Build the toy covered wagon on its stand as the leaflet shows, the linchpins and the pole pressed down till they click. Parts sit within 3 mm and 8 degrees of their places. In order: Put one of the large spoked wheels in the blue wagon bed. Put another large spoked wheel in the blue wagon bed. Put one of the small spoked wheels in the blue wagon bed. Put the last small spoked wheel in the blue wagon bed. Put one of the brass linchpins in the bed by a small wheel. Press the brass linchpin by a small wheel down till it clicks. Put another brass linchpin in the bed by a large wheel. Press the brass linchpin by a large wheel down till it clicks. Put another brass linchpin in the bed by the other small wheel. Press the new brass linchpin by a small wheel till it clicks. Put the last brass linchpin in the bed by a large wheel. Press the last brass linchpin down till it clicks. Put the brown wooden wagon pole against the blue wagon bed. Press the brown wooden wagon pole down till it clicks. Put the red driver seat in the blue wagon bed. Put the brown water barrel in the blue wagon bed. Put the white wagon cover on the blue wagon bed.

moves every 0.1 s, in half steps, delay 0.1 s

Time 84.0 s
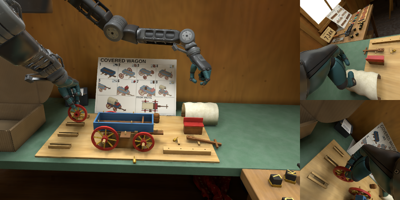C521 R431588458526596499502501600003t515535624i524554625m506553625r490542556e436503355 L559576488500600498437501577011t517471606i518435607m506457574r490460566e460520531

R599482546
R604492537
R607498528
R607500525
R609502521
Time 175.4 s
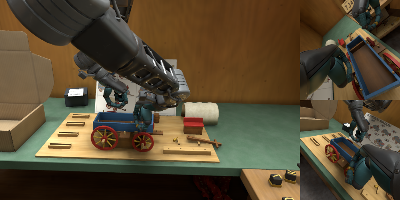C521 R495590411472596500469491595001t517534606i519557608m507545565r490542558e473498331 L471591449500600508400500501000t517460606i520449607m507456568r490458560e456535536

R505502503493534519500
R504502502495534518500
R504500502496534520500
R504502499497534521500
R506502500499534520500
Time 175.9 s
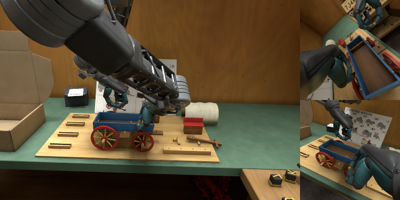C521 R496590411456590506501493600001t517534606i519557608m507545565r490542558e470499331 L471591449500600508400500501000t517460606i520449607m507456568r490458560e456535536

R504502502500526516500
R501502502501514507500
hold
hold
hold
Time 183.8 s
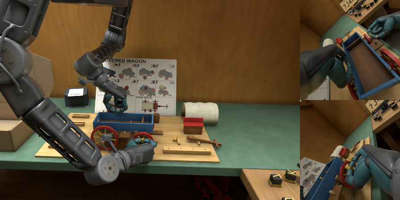C521 R500606416502515599600504498001t518535606i519556607m507546562r490544555e422529370 L471597449500600508400500502000t517461605i520449607m506456568r490459560e456535535

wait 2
Rt501503499i501496498 Li499501500
Rt500499500i500501500
Rt500497500i500502500 Lt501498500
Rt500495501i499504500
Rt500496500
Rt500499500i499504500m500500501r500499501 Lt500498499
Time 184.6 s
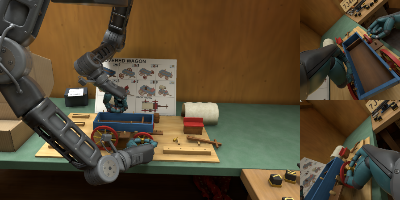C521 R500606416502515599600503498007t518531607i518559608m507546562r490544555e422529370 L471597448500600508400500502000t517461606i519449607m506456568r490459560e456535535

Rm500499505r500498505
Rm500499506
R500496500i500501500m499500506r500499505
R500490500m499500506r500499505
R501484502m500499505r500499505
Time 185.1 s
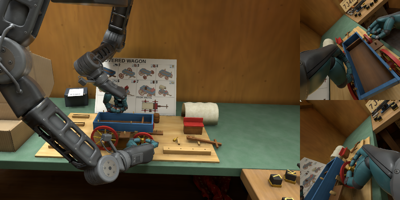C521 R500605416502515599600503498008t518531606i518563608m506545569r490541561e422528370 L471597448500600508400500502000t517461606i519449607m506456568r490459560e456535535

R503478503m500499504r500499504
R504480502m500500502
Rm500500502
Rm500500501
hold
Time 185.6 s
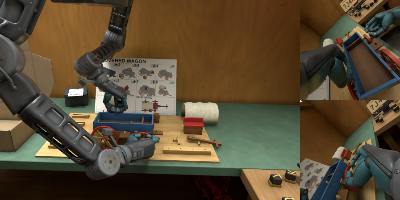C521 R501601417501515599600504498008t518531606i518563608m506544574r490540566e420527368 L471597448500600508400500502000t517461606i519449607m506456568r490459560e456535535

Rt500501500i500499500 Li501500500
Rt500505500i500495500
hold
Ri501495500
Ri501495500
Rt500501500i501495500
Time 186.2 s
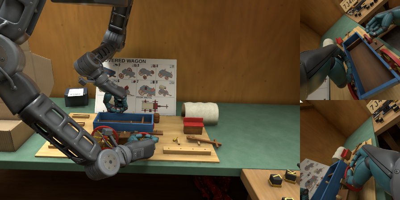C521 R501601417501515599600504498000t518535606i518558608m506544574r490540566e420527368 L471597449500600508400500502000t517461606i520449607m506456568r490459560e456535535

Rt500496500i500495500
Rt500498500i500499500
Rt500502499i500497499m500500499
Rt500504500m500500501
Rt500505500i500497500
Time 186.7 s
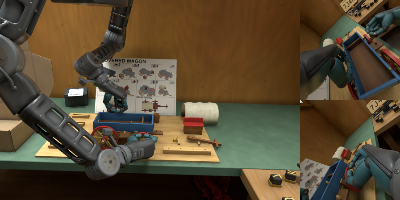C521 R501601417501515599600504498000t518535606i519553608m506543574r490540566e420527368 L471597449500600508400500502000t517461606i520449607m506456568r490459560e456535535

Rt500504500m500500501
Rt500504500i500499500 Li500501499
R498502501t500504500 L500502500
R495506504t500500499i500498499 L498504501
R495508504t501501498i501496498m500500498r500500499
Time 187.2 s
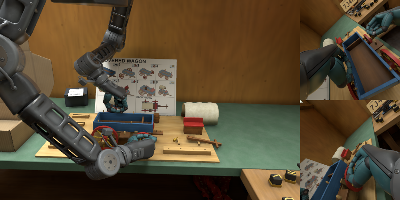C521 R501602417501515599600504498000t517540607i519552608m506543575r490540566e420527369 L471597448500600508400500502000t517461606i520449606m506456568r490459560e456535535

R497508500m500500497r500500497 L498504501t501497499i500503500
R500508497t500502499m500500497 Lt501493497i500506498m500500499r500499499
R499510498i500498499m500500497r500500497 Lt501492496i500507497m500500497r500499498
R497512500t500505498i501496497m500500497r500501498 Lr500499497
R497512500m500500497r500500497 L498506504i501507497m500500497
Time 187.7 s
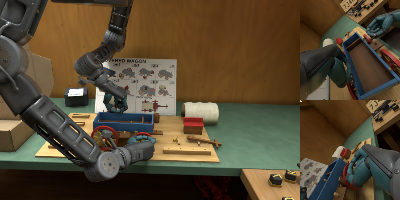C521 R500604417502515599600503498000t519539606i519550608m507543571r490540562e421528370 L471597448500600508400500502000t517460605i519450607m507456566r490458559e456535535

R497510500t500506497i501495497m500500497r500500497 Lm500499498r500499498
R496508501t499507497i500494497m500500497r500501497 Lm500499498r500499498
R498508501t499507496i500493496m500500497r500501497
R500508500t499508496i501493496m500500497 Lt502492497
R503506500m500500497r500501498 Lt501496499i498502500m500499498r500499498
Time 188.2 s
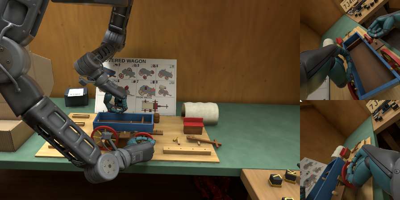C521 R500605417502515599600503498000t519540606i521550607m507543566r490542558e422529370 L471597449500600508400500502000t517460605i522451606m507455563r490457556e456535535

R502504499m500501498 Lt501499500i498499501m500500499r499500500
R499504498r500501499 Lm500501502r500501502
R497504500m500501499 Lt501498499i499501500m500501504r500502504
Rm500501499 L500504506t501495497i500504498m500501504
Lt501492496i500506497m500500501r500500501
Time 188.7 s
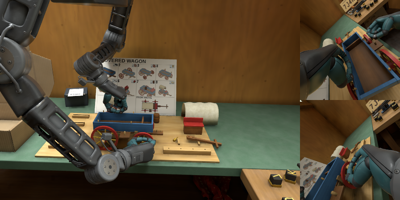C521 R500605417502515599600503498000t519540606i520550607m507545563r490543556e422529371 L471597448500600508400500502000t517460606i520450607m507456565r490458558e456535535

Lm500500499r500499499
Lt502492497i501507497m500499498r500499498
Lm500499498r500499498
R497496497 Lt502492496
R498478491 Lm500500499
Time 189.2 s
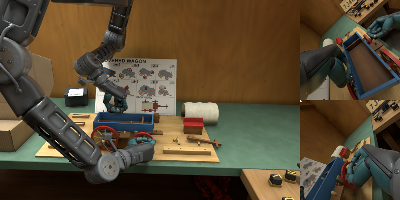C521 R500605417502515599600503498000t519540606i520550607m507545563r490543556e421529370 L471597448500600508400500502000t517460606i519450607m507455564r490457557e456535535

R501460486498498501500t500507496i501494496 Lm500500499
R508450488492492499500t500500499i500503499m500499504r500499503 Lt502493497i501506497m500500499r500500499
R513454494485486498500t499490501i498514501m500500507r500499505e492468448 Lt501498499i500501499m500500498
R517464504479480494500t499485502i497519501m500497508r500497507e506472447 Li500500499m500500501r500501501
R519474510475478493500t499487502m500499508r500498507e519478449 Lt501499499m500501503r500501503
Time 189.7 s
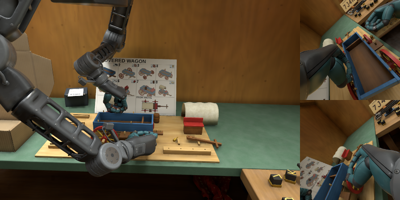C521 R502595415495523597600503505000t517536606i519557607m507544568r490542560e418522360 L471597448500600508400500502000t517460606i519450607m507455562r490457555e456535535

R522480513473476494500t500492501r500499505 Lm500501505
R523482514473476494500t500497499 Lt501496498i501503499r500501503
R524484516472474493500 Lt501493497i501506498m500500501r500500501
R523484517471474491500 Lt501492496i501506497m500500498r500500499
R523486514472474490500 Li501506497r500499498
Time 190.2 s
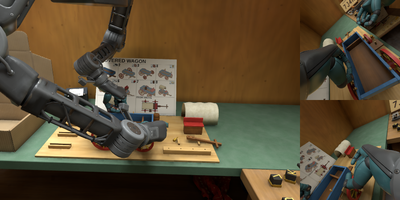C521 R506591418476547585596501527017t517525607i517569608m507543574r490540566e427517348 L471597449500600508400500502000t517460605i520450606m507456566r490458559e456535535

R520488517474476488500 L500504503i501506497m500499497r500499498
R520490517474476488500 Lt502492497i501507497r500499498
R519490515474476486500
R520492517476474484500
R520494520476474484500 Lt502492496
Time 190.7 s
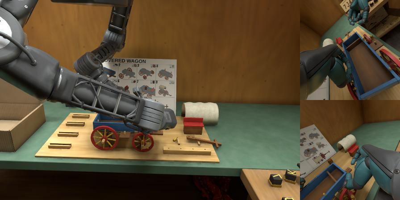C521 R511589422466569564588500547017t517525606i517569608m507543574r490540566e438515342 L471597448500600508400500502000t516460606i519450607m507455563r490457556e456535535

R521496518476474484500 Lt502496498i501503498m500499498r500499498
R520496520477476483500 Lt501498499i500501499m499500500r500500499
R517496520479476482500 Lt501499499i500500499m500501502r500501502
R517496520479474479500 Lm500502504r500502504
R519496518479474479500e532506504 Lm500501504
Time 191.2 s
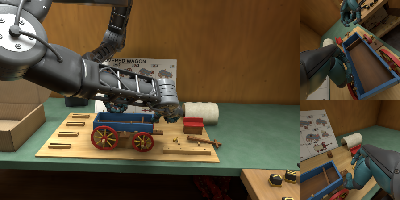C521 R516589426466585540575499566017t517525606i517569608m507543574r490540566e447517342 L471597448500600508400500502000t517460606i520449606m506455564r490457556e456535535

R517496520482476479500 Lt501496498i501503499m500500503r500501503
R516498518483476478500 Lt501493497i501505498m500500501r500500501
R514500519482474476500 Lt502492496i501506497m500499498r500499499
R516498518483474475500 Lr500499498
R516500518485476476500 Lm500500497r500499497
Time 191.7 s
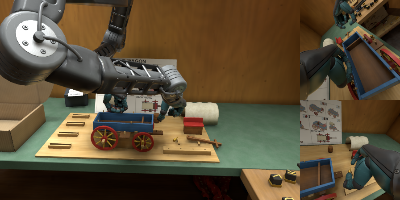C521 R520589430478596518558498581017t517525606i517569608m507543574r490540566e453519345 L471597449500600508400500502000t517460605i520450606m506456566r490458559e456535535

R515506517486476475500 Lt501492497i500507497m500500498
R515510517488474474500
R513516515489474472500
R512522516489476472500 Lt501494497i498504498m500499499r500499499
R512528516489476472500 Lt501500500i497499501m500499498
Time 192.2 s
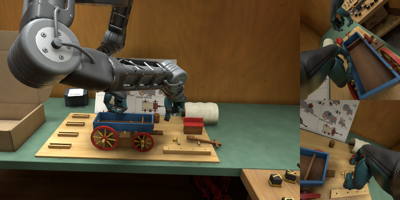C521 R525592433499600504538497592017t517525606i517569608m507543574r490540566e457522348 L471597449500600508400500502000t516459605i523451606m506455563r490457556e456535535

R513532515492474473500 Lm500500501r500500501
R513538515493474471500 Lm500501503r500502503
R512542514495474470500 Lt501498499i500501500m500501505r500502504
R509544516496476471500 Lt502494497i501504498
R512546514496476471500 Lt502492496i501506497m500500501r500499500
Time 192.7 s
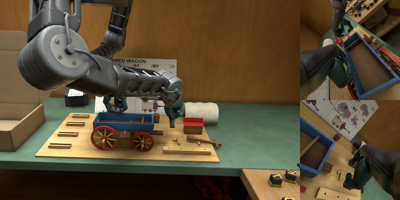C521 R529601437525597500515497599017t517525606i517569608m507543574r490540566e460524351 L471597448500600508400500502000t517461606i520450607m506456566r490458559e456535535

R512550514496476471500 Lm500500498r500499498
R509552511497478476500 Lm500500497
R504552505498486486500 Lt502492497r500500498
R503540500 Lm500499498
R500522500499500498500 Lr500499499
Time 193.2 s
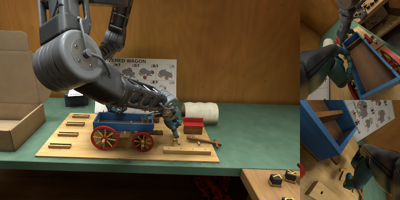C521 R532614440543590503498498600017t517525606i517569608m507543574r490540566e466526355 L471597449500600508400500502000t517459605i523451606m506456564r490457557e456535535

Li497504498r500499499
Lt501495497i497503499m500500499r500499499
Lt501500499i497500500m500500499r500500499
Lm500501501r500501501
Li501500499m500501503r500502503
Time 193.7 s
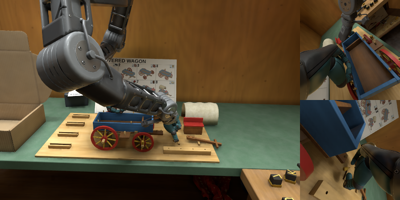C521 R532616440543590502498498600017t517525606i517569608m507543574r490540566e465526356 L471597448500600508400500502000t516460606i520450607m506455562r490457556e456535535

R503500503 Lt501499499m500501504
Lm500501504r500501503
R501500502 Lt501498499i500501500
Lt502495498i500504499
Lt502492497i500506498m500499499r500499499
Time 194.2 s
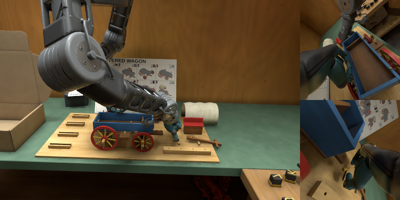C521 R533616440543590502499498600017t517525606i517569608m507543574r490540566e465526356 L471597449500600508400500502000t517460605i521450606m506456567r490459560e456535535

Lm500499497r500499498
R498506501500500506500 Lm500500497r500499497
R497512500498500510500 Lt502492497i500506497m500500497
R497516500498500513500 Lm500499498
R494520500499500514500 Lr500499499
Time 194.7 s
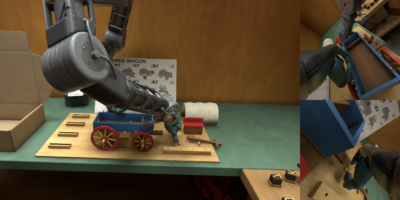C521 R532618440538593501499499600017t517525606i517569608m507543574r490540566e468526357 L471597449500600508400500502000t517459605i522450606m506455563r490457557e456535535

R498520501498500510500
R498520504 Lt501497498i498503499m500499498r500499498
R498514507500500503500 Lt501500499i498500500m500501500r500501500
R499506508 Lm500501502r500501502
R499502511 L500504503m500501504r500502504
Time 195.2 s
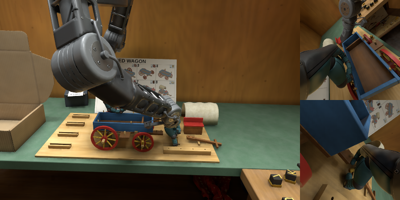C521 R532622441533594501499499600016t517525606i517568607m507543574r490540566e471527359 L471597448500600508400500502000t517461606i520450606m506455563r490457556e456535535

R498502513i500502501 Lm500501504
R499502511 Lr500501502
R501502510 Li500500501m500500502r500500501
R499502508i499503501 Lr500500501
R501502507 Lt500499499m500500501
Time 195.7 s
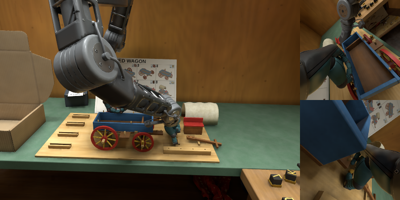C521 R531622444533595501499499600016t517524606i517568607m507543574r490540566e471528361 L471597448500600508400500502000t517461605i520450606m506456567r490458560e456535535

R499500508 Li500499500
hold
R500502506i499503501
Lt501499500
Li500500501
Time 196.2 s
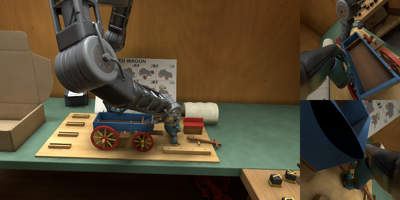C521 R532622445533594501499499600017t517524606i517570607m507543574r490540566e471528362 L471597448500600508400500502000t516461605i520449606m506456568r490458560e456535535

Ri500502502
Lt501496499i500502500m500500501r500500501
R500502506 Lt502493497i501505498m500500499r500500499
R499502511i499501502 Lt502492497i501506498m500500497r500499498
R499502514
